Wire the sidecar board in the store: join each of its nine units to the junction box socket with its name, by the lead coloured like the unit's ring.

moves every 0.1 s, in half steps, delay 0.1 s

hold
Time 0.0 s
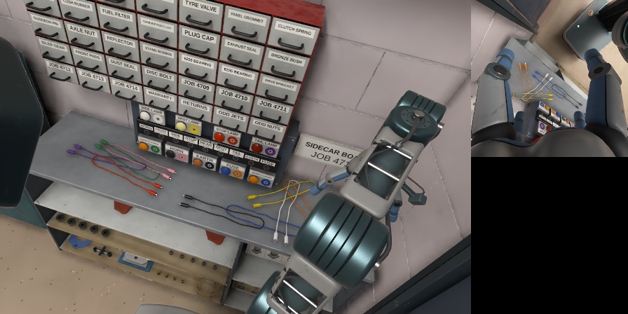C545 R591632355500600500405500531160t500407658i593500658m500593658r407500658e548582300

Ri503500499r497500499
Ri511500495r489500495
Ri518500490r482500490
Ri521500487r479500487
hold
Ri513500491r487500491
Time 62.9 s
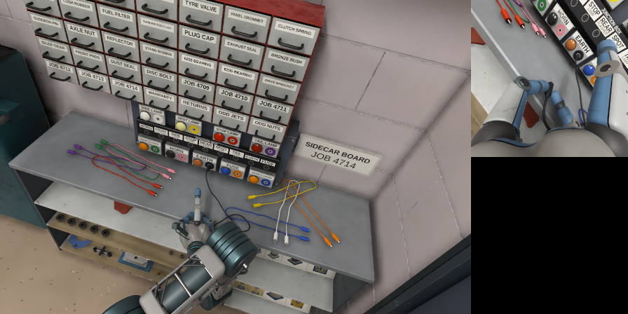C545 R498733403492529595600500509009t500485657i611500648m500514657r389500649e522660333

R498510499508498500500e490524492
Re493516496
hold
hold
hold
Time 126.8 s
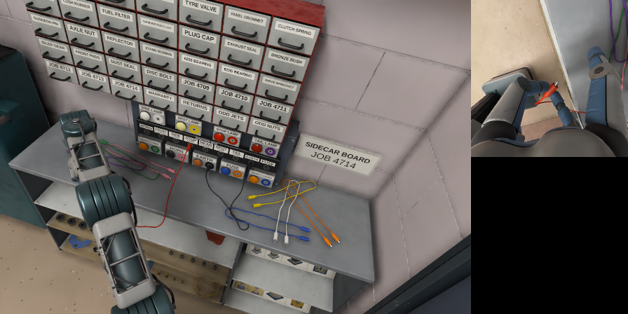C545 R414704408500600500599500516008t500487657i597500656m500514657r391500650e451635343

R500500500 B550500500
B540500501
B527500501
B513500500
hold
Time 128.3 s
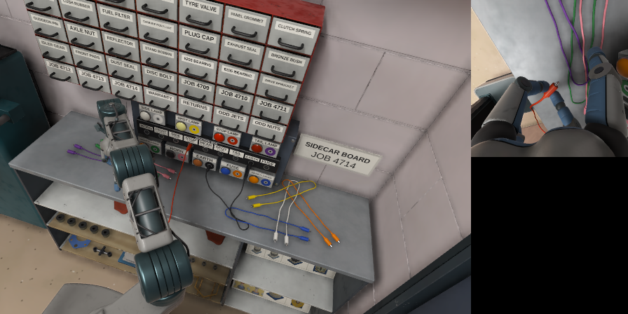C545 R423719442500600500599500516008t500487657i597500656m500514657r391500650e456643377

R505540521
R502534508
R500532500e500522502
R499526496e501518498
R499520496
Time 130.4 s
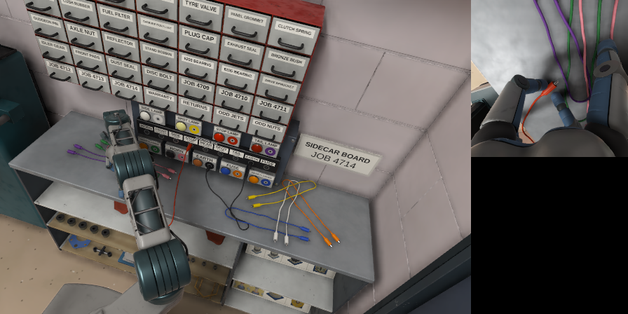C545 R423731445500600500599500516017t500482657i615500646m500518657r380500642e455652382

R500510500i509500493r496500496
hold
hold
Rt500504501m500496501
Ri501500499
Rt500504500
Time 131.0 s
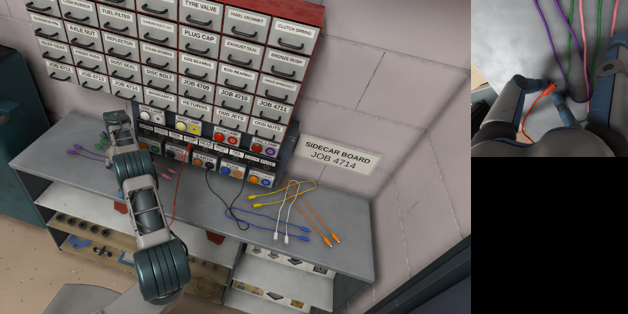C545 R423731445500600500599500516016t500482657i623500639m500518657r376500638e455652382

R502510500t500505500m500495500
Rt500502499m500498499
Rt500506497i499500501m500492496r502500502
Rt500509494i496500504m500485491r505500504
Rt500512493i493500506m500481489r507500506
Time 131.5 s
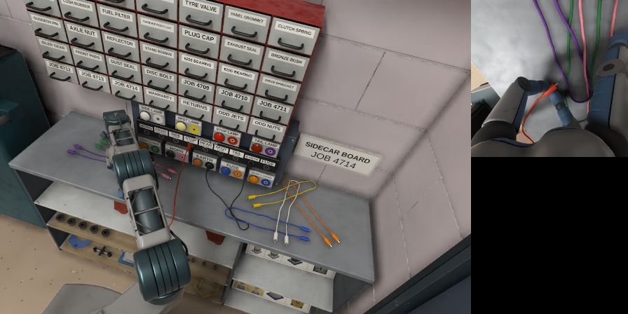C545 R423731445500600501599500516008t500487657i623500639m500514657r378500639e455652382

Rt500511494i493500506m500482490r507500505
Ri493500506m500483491r507500505
Ri493500505r507500505
Ri493500505r507500505
Rr507500504
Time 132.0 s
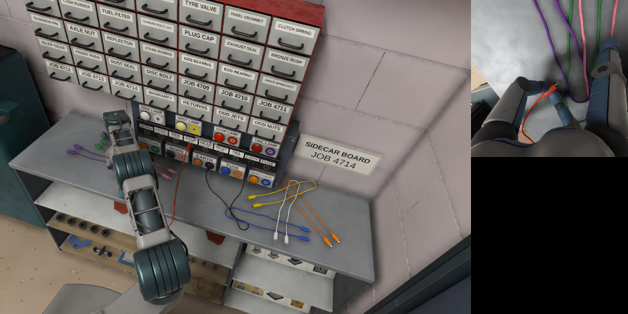C545 R423731445500600501599500516007t500487656i613500647m500513657r387500646e455652382

R500502498i493500504r507500504
R499488496i494500504r506500504
R496482483
R490484461i495500503m500483490r504500503
R484490444i498500501r506500503
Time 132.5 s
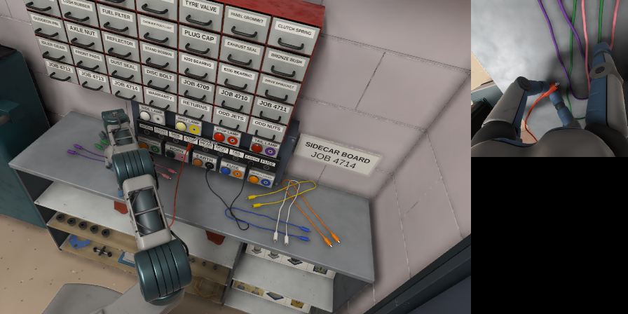C545 R423729443500600500599500516007t500487656i605500652m500513657r395500652e455650380

R482494436r507500504
R484500442i499500500
R487506454
R490510467i497500501
R495514479i496500502
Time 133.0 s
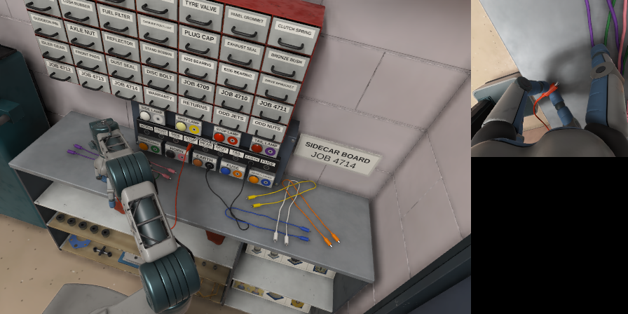C545 R419729428500600501599500516007t500487656i602500654m500513657r402500656e456644369

R498512490
Ri496500502
hold
R500500500
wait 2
Rt500509496m500485492
Rt500507497m500488494
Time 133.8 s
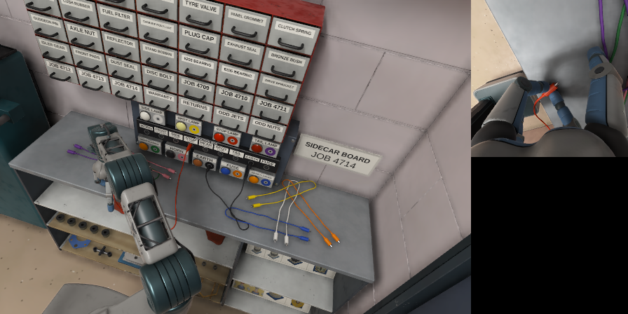C545 R418731426500600500599500516007t500487656i597500656m500513657r403500656e456644369

Rt500505498m500490495
Rt500505498m500492496e488454511
Rt500504498i501500499m500493496r499500499e483438516
Rt500504498i503500498m500494497r497500498e484454512
R502498500500502500500t500503498i505500497r495500497e488468509
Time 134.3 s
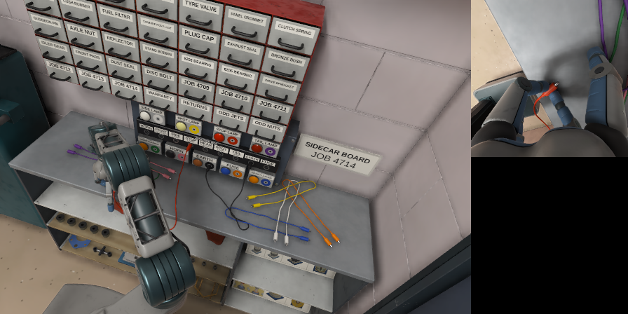C545 R418731427500600500599500516008t500487657i597500656m500514657r403500656e454637371

Ri507500497m500495498r493500497e484466510
Rt500503499i507500497r493500497e483470508
Ri506500497r494500497e483474506
Ri504500497r496500497e481476507
Ri503500498r497500498e479476505
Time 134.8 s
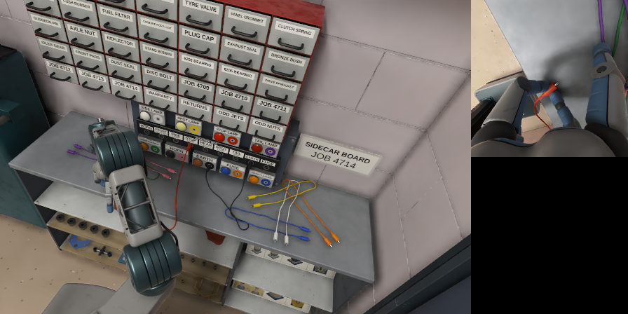C545 R418731426500600500599500515009t500486657i606500651m500514657r394500652e449627373

Ri503500498r497500498e476478504
Re476480504
Ri502500499r498500499e476484502
Rm500495498e475486500
Rr499500499e475488500
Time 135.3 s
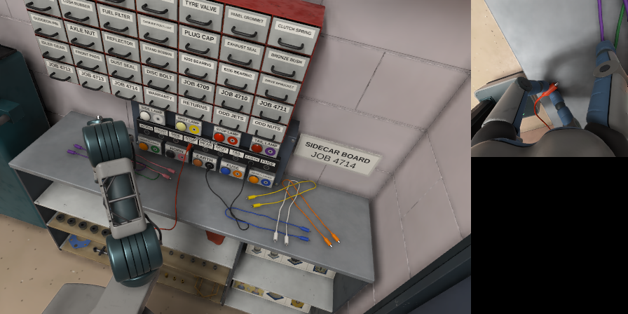C545 R418731427500600500599500515009t500486658i610500649m500514657r390500649e444623374

Re473488498
Re472490497
Re472494497
Re472496495
Re472498495
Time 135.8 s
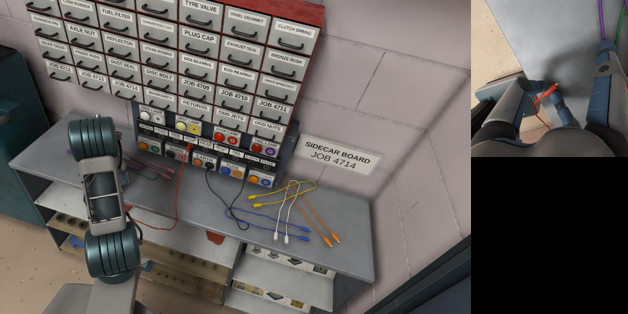C545 R418731426500600500599500515009t500486658i611500649m500514658r389500648e436620373

Re472498495
Re473500492
Re473504492
Re473506490
Re473506490
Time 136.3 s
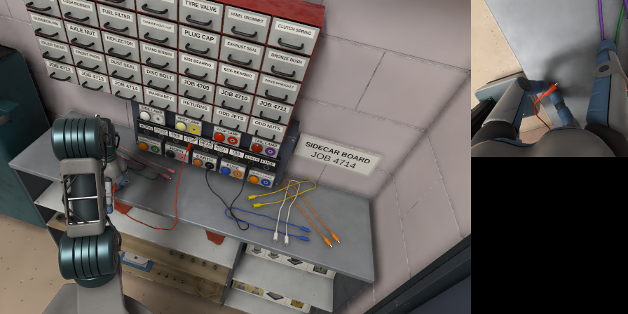C545 R418731426500600500599500515009t500486657i611500649m500514658r389500648e429621371

Re475508490
R501500498506500499500e479504482
R501500496521500501500e487486462
R502500493536500505500
R502500491545500505500
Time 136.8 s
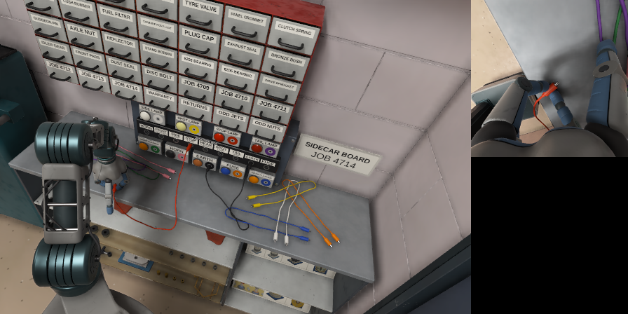C545 R418731426499600507599500515009t500486657i611500649m500514658r389500648e425620366

R500502492545500505500
R501502494545500505500
R501504496543500508500
R501504496543500508500
R501504496545500505500e505508503
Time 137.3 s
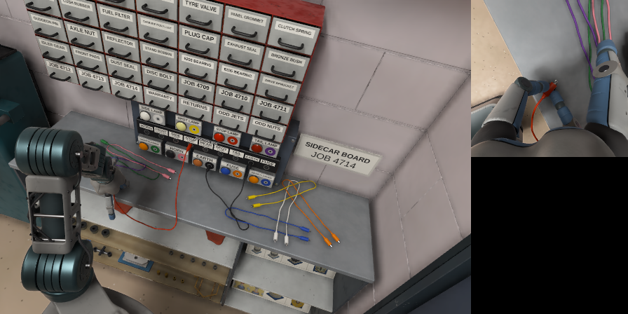C545 R418731425493589546599500515008t500487657i611500649m500514657r389500648e425614354

R501506496545500505500e509522518
R499508496543498506500e521536534
R499510496539498507500e542550552
R499510496534498506500e564568560
R500512498531500507500e583596552
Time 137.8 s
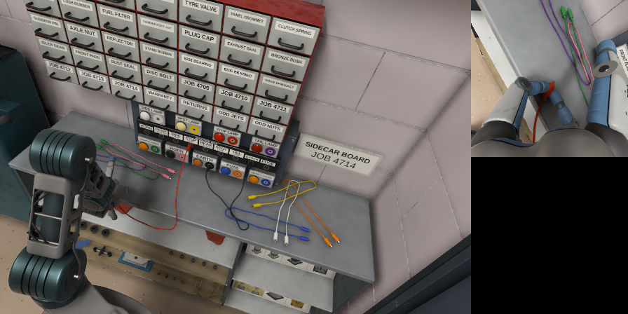C545 R418732425488564576599500516008t500487657i611500649m500514657r389500648e430620360

R502512500530502505500e580618517
R502512501532500504500
R502514501536500505500
R502516501541498506500
R502514500532498504500
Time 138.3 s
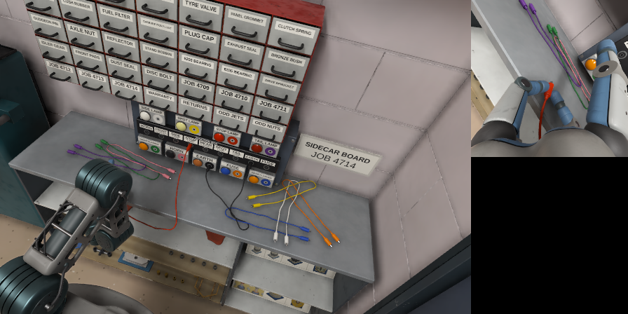C545 R418733424486538591599500515009t500486657i611500649m500514658r389500648e444647360

R502510500
R500508502504500501500
hold
hold
hold
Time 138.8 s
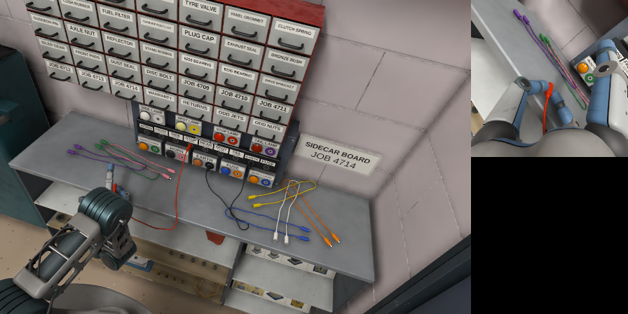C545 R419733424485523596599500515010t500485658i611500649m500514658r389500648e444661353

Rt500511494i502500499m500485491r498500499
Rt500521487i500500499m500470479r500500501
Rt500531478i498500501m500458464r504500503
Rt500531478i497500502m500458463r506500504
Rt500530478i493500504r503500502
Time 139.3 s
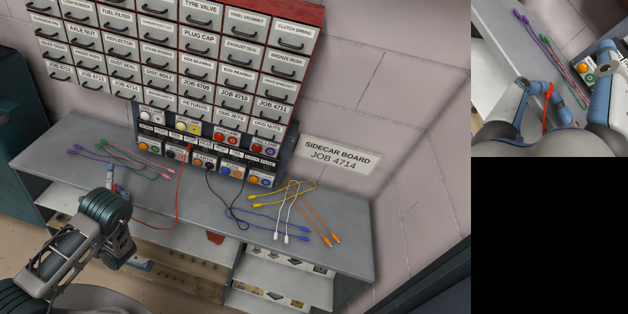C545 R419733425485523596599500515007t500487657i610500649m500513657r390500650e444661353

Ri493500504r503500502
Rt500528481r503500502
Ri494500502
Ri486500506
Ri480500508
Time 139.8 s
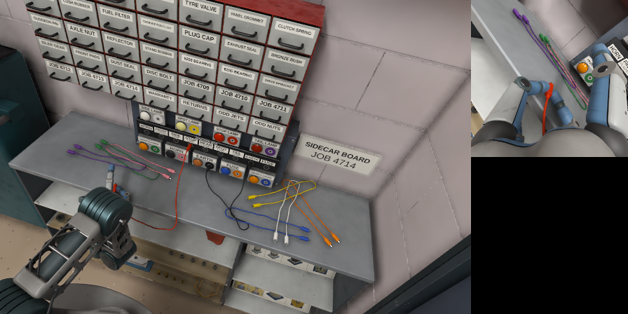C545 R419733425486523596599500515006t500487657i601500653m500512656r395500653e444661353

Ri480500507
Ri480500506
Ri479500505
Ri479500503
Ri479500502
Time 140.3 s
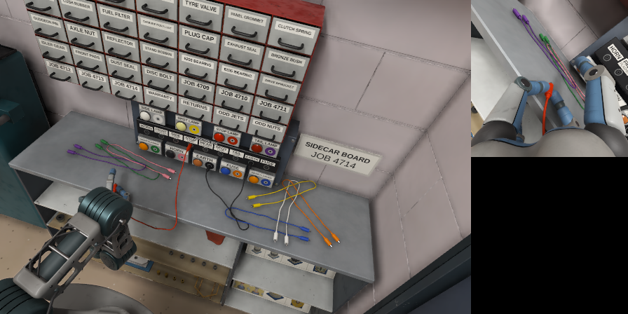C545 R419733425486524596599500515006t500487657i569500664m500512656r395500653e444661353

Ri479500501
hold
hold
R499492496
R496478493
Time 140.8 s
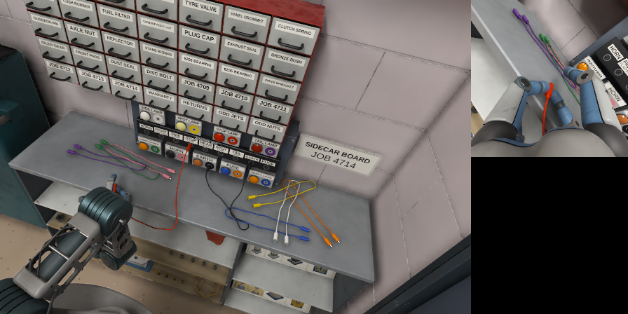C545 R419733424486524596599500515006t500487657i549500665m500513656r395500653e444661353

R495458487498498499500
R493446481494498499500e491424480
R492424477491496498500e481388464
R492404477489496497500e471358449
R498398492487496497500e460350448
